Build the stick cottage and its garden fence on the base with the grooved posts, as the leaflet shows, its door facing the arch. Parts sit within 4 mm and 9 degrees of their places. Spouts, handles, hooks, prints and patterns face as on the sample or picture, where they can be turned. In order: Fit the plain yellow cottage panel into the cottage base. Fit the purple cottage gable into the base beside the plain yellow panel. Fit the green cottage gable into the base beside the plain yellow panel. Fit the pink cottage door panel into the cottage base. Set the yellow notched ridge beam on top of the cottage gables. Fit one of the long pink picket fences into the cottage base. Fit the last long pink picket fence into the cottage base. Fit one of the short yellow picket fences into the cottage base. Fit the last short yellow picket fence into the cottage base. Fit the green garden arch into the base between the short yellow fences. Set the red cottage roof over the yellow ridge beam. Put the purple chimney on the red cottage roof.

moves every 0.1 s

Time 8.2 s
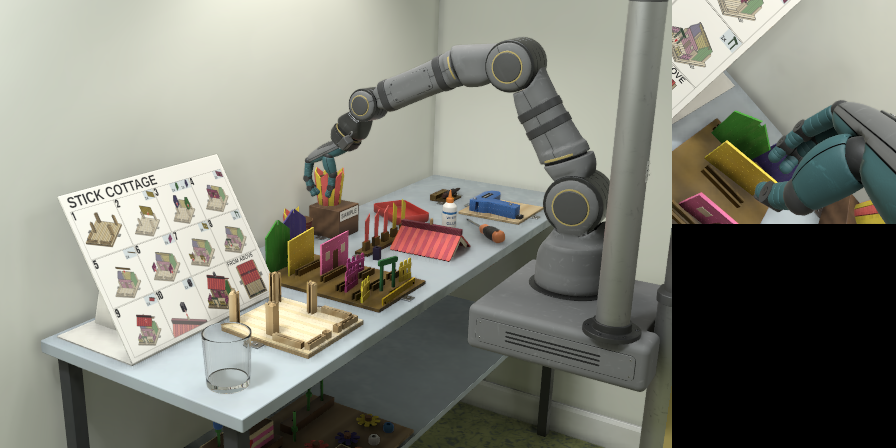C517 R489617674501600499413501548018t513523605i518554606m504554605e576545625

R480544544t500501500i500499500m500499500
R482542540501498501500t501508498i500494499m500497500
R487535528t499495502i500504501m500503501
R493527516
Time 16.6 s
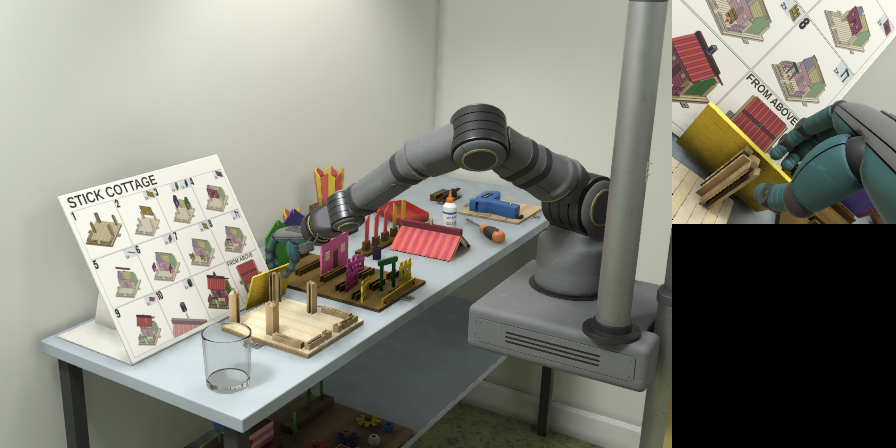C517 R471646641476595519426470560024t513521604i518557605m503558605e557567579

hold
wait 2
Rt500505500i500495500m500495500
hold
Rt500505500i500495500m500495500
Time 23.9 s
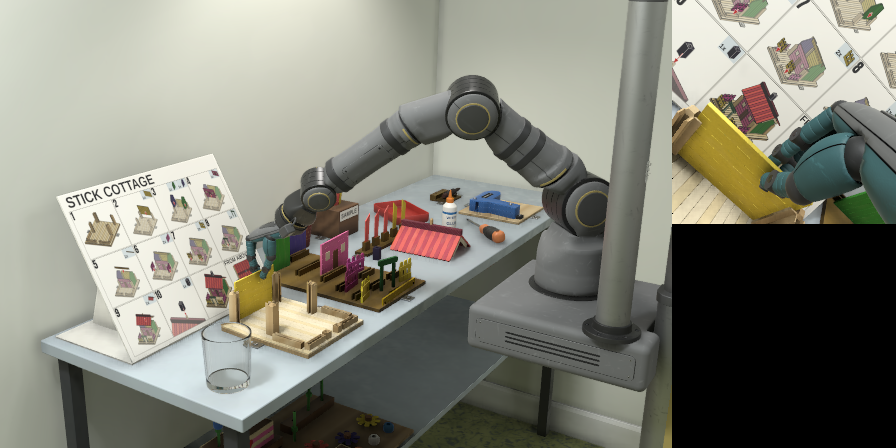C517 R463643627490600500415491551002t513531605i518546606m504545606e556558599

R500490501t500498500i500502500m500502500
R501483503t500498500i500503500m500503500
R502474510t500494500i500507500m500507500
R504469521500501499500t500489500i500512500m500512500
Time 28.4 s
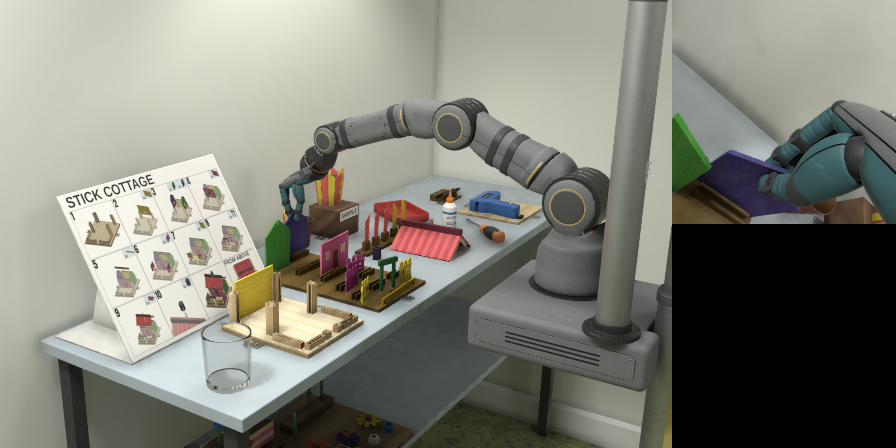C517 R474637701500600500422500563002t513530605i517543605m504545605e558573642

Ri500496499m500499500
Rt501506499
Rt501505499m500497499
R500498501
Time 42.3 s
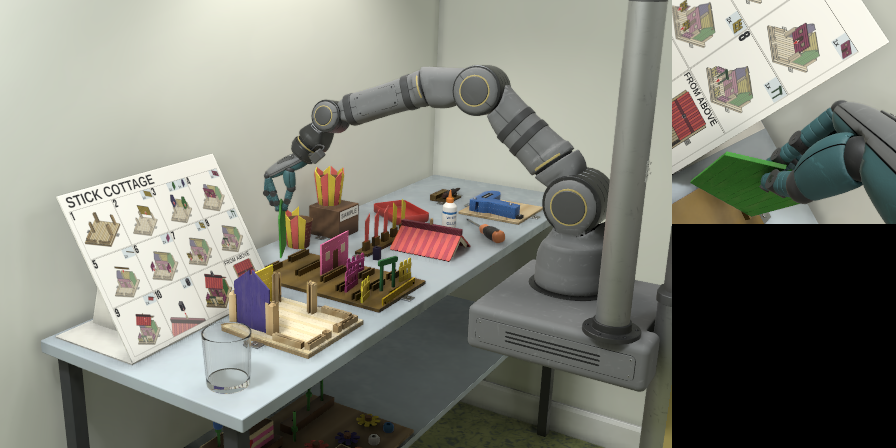C517 R470621666500600500402500517001t512532605i518543606m503547605e565556633

R506493475500477500500
R506493475500477500500
R506493475500477500500
R506493474499477500500
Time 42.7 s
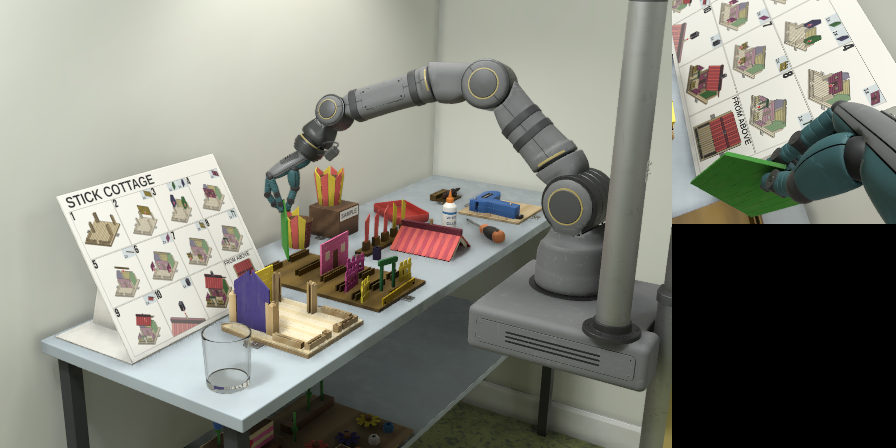C517 R472619657500600501400500490001t512532605i518544606m503547605e569554635

R506493474499477500500t502506498i500500499
R506493475499477500500
R506493475499478500500
R506493475500478500500
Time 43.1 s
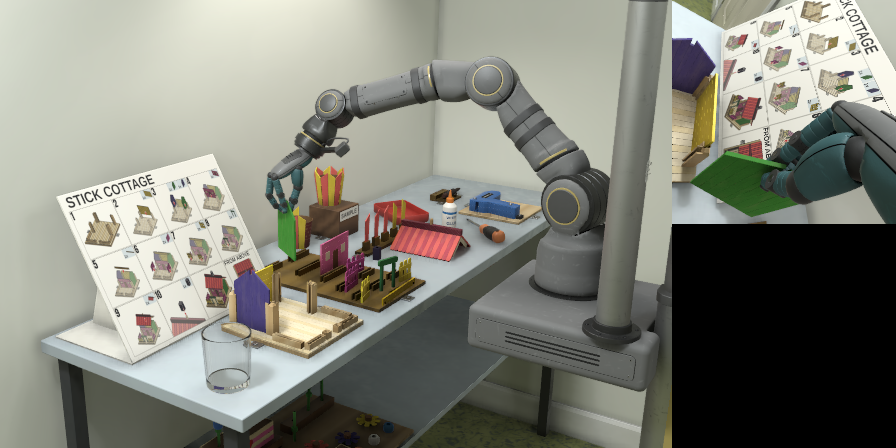C517 R474617648500600500407500464001t513532605i518543606m503547605e571554637

R506493475500478500500
R506493474500477500500
R506493474499477499500
R506493475499477499500
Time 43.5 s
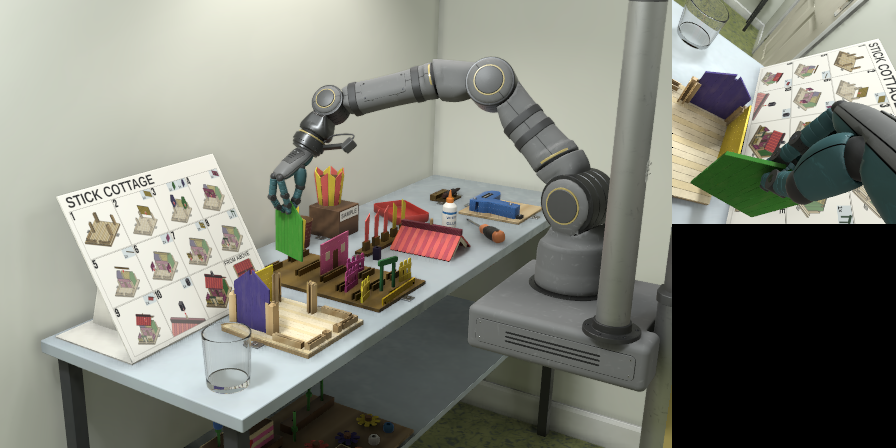C517 R477614639500600500420500440001t513532605i518543606m503547605e571554637

R506494475499477499500
R506500475500478500500
R506507476500479500500
R504514483500485500500
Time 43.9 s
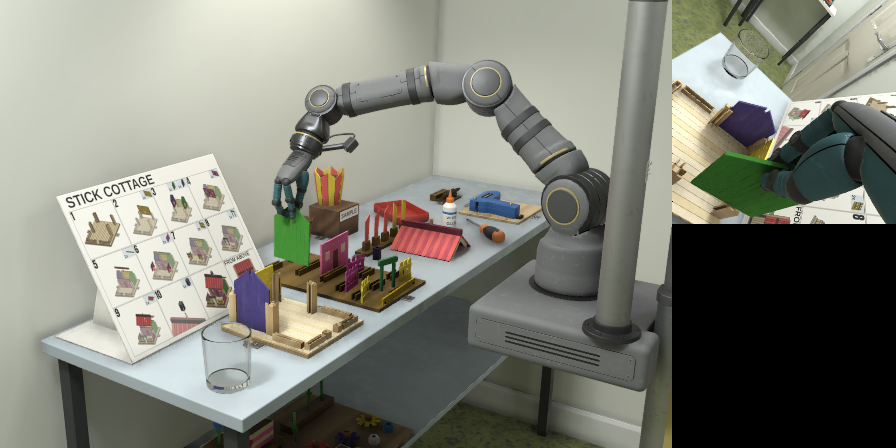C517 R479615631500600500438500422001t513532605i518543606m503547605e569556638

R503516491500491500500
R501513497
hold
hold
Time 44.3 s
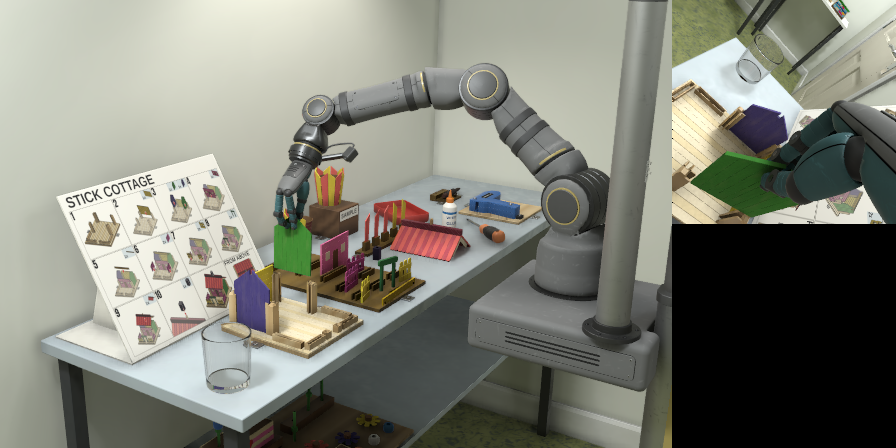C517 R479619629500600500442500419001t513532605i518543606m503547605e567558638

hold
R500500501497506498500
R500502501495512497500
R500503501495512497500
R500503501
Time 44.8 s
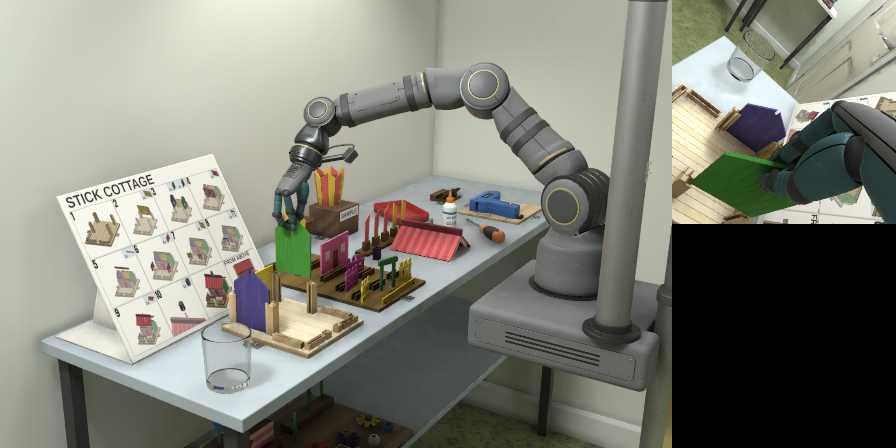C517 R479620629503600496434499425001t513532605i518543606m503547605e568557639

R500502501
R500503501
R500507501
R500511500
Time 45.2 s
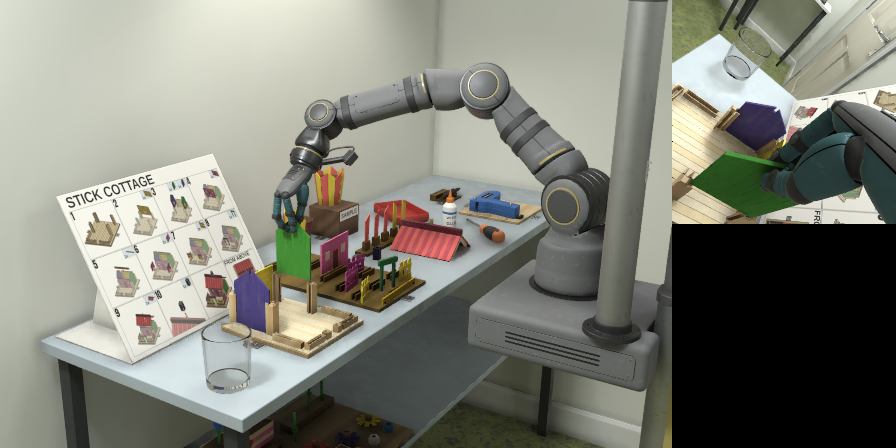C517 R479621629503600495433499426001t513532605i518544606m503547605e568558639

R500510500
Ri500499499m500499500
hold
hold
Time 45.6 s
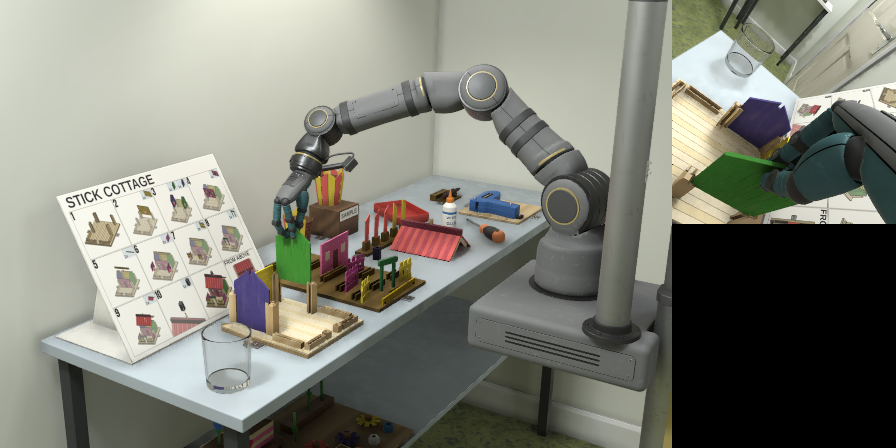C517 R479623629503600495433499426001t513532605i518543606m503547606e567558639

R501508501
R501516501
R501525501
R500526500
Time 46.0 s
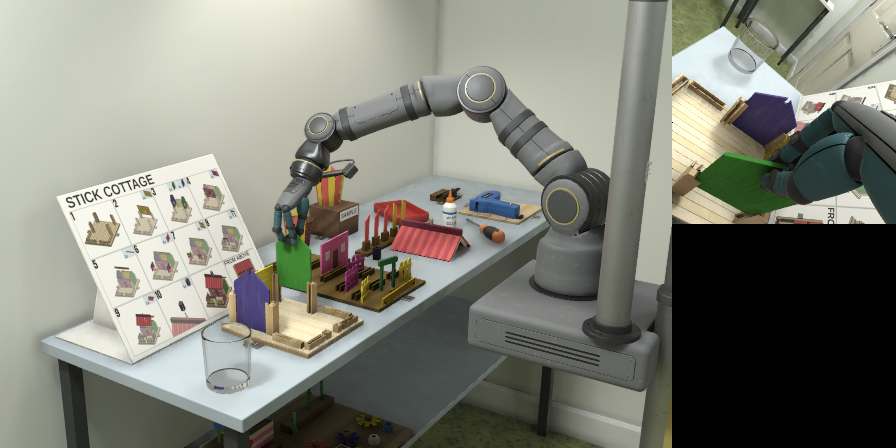C517 R479628629503600495433499426001t513531605i518543606m503547606e567560640

R500525500
R500520500
R501514500
R501509501
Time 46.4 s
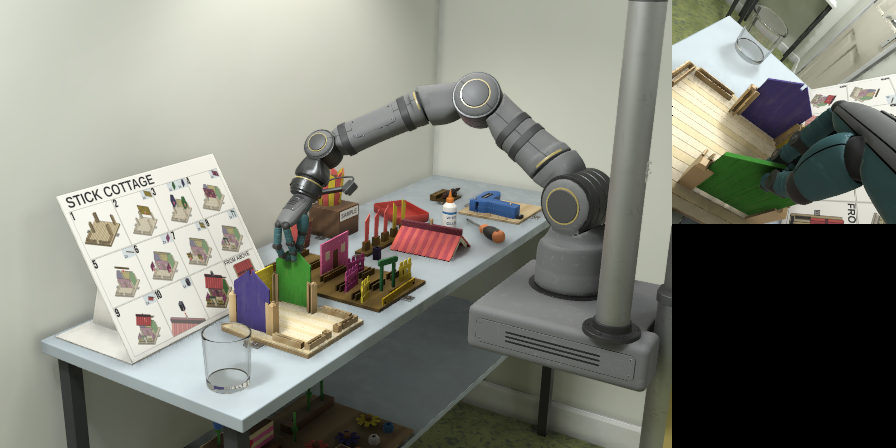C517 R479636629503600495433499426001t512531605i518543606m503547606e565562642

hold
hold
R500500500
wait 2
R500499501t501503499
Rt500501500i500501500m500500501
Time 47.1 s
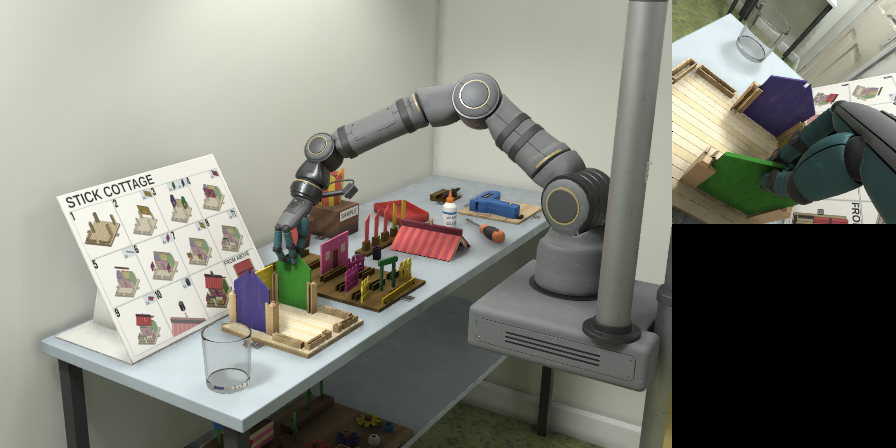C517 R479637629503600495433499426001t512531605i518543606m503546606e565563642

R500498501t500499500m500501500
R500496500t500499500i500502501m500502500
R501490500t500498500i500504501m500503500
R501481501t500498500i500505501m500504500
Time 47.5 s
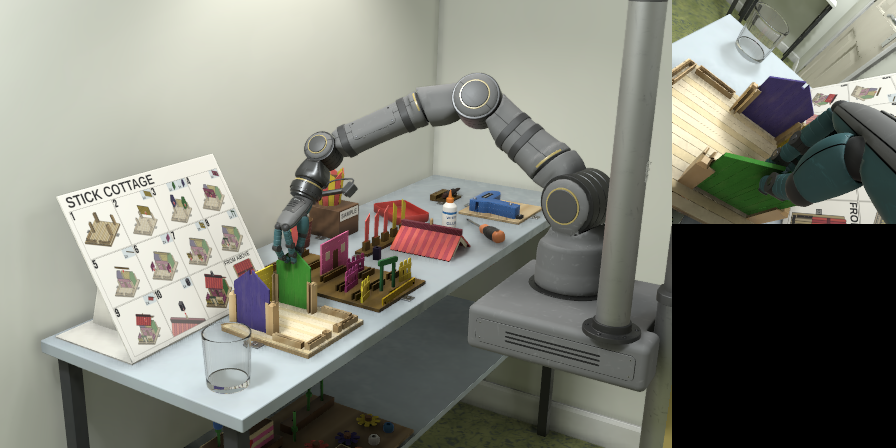C517 R479636629503600495433499426005t512529605i518544606m503548606e565562642

R502466503500502500500t501492499i500516500m500508499
R502455506500504500500t501488499i500518500m500513499
R505453513500510501500t501490500i500514499m500510500
R508461520501516501500t500495500
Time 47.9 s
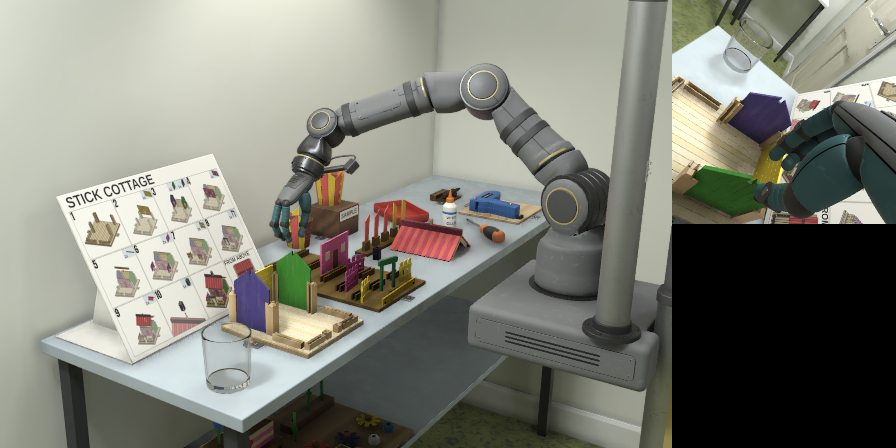C517 R479623631503600495430499429027t513519604i518559606m503559605e569557639

R511474526501520500500i500502499
R512486527501522500500
R512497528501522500500
R512504529501523500500
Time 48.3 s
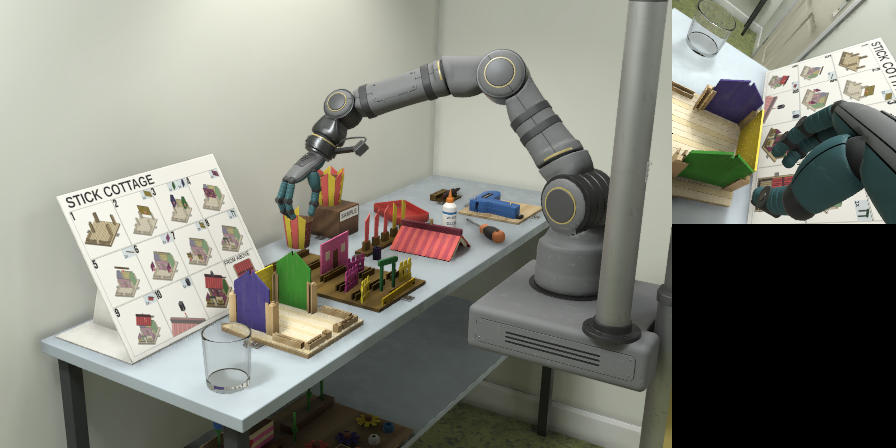C517 R483616640501600496414499449030t513518605i518560605m503561605e576550637

R512508529501523500500
R512511528501523500500
R511513528501522500500
R511514528501522500500
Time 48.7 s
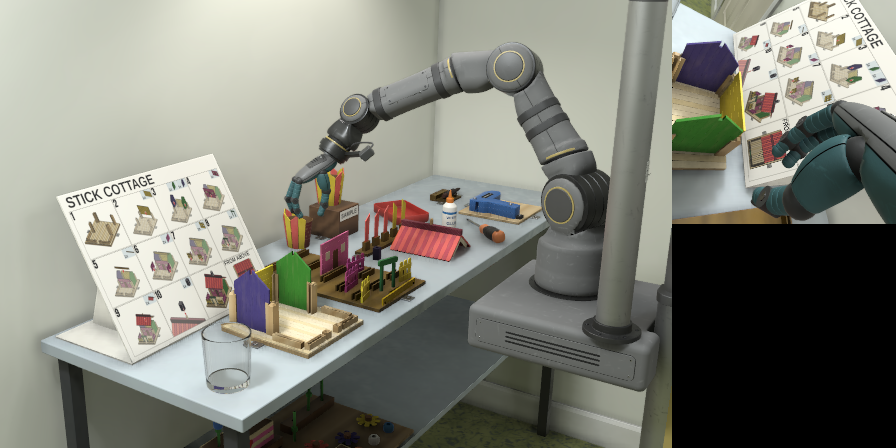C517 R486619650500600497404499473030t513518605i518561605m503561605e580547635

R511515528501522500500
R512514528501523500500
R512514528501523500500
R511514528501523500500
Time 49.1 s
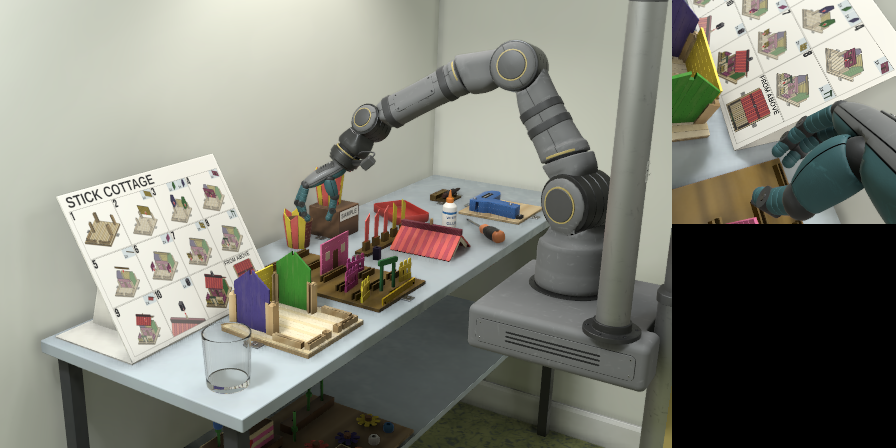C517 R490625659499600498400499500030t513518605i518561605m503561605e581546634

R511514528501522500500
R511515528501522499500
R511515528501522499500
R511515528501523499500
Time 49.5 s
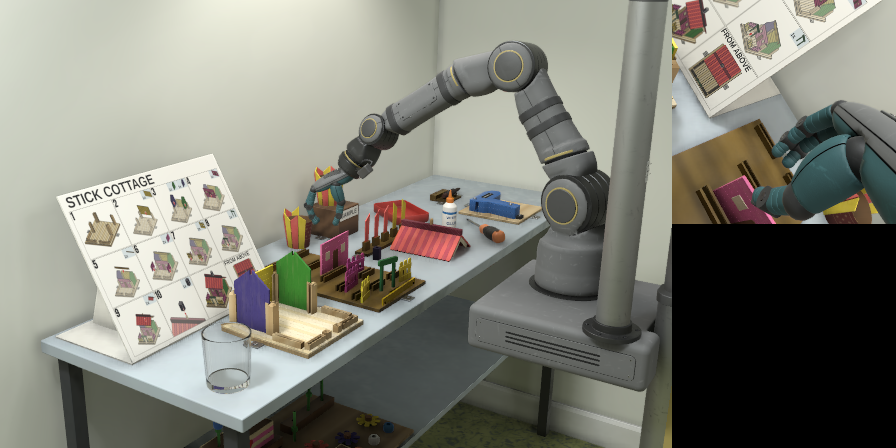C517 R493630669500600499404500526030t513518605i518561605m503561605e580546632

R511515527501523500500
R511515526501522500500
R509517520501516500500
R505517513501510499500
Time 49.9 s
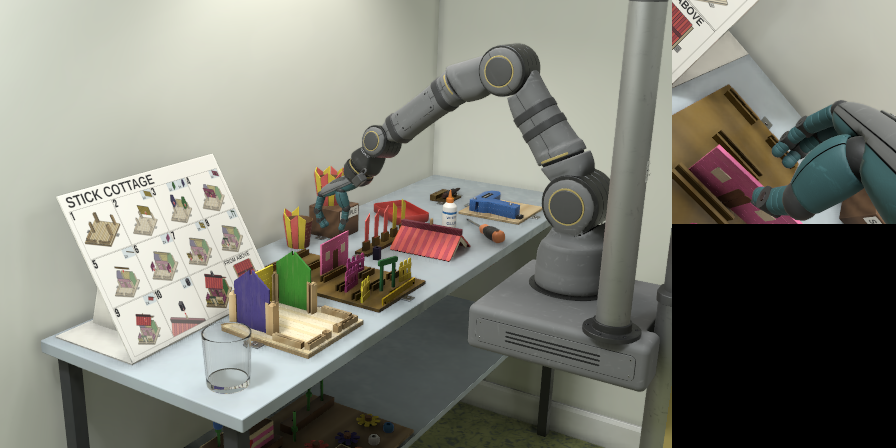C517 R497635678499600500413500550030t513518605i518561605m503561605e576547630

R503513506
hold
hold
hold
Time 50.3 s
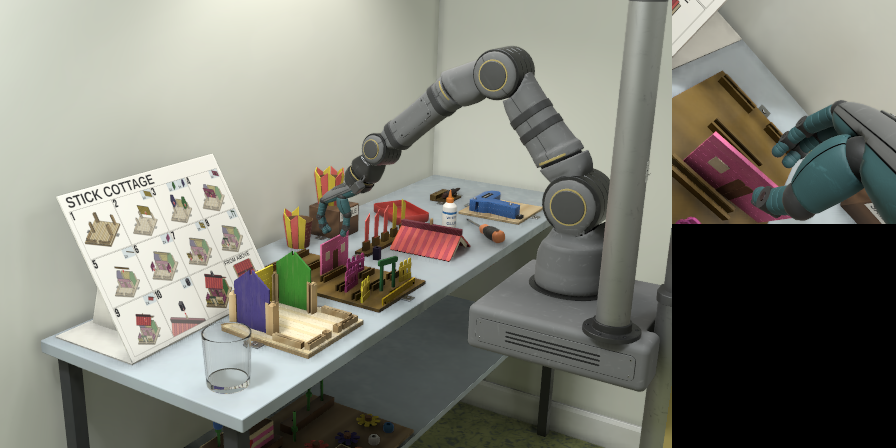C517 R498638679500600500415500553030t513518605i518561605m503561605e574548630

R500507501t500504500i500498500m500497500
R499514501t500506500i500496500m500494500
R500518501i500496500
R500515500t500505500i500496500m500494500
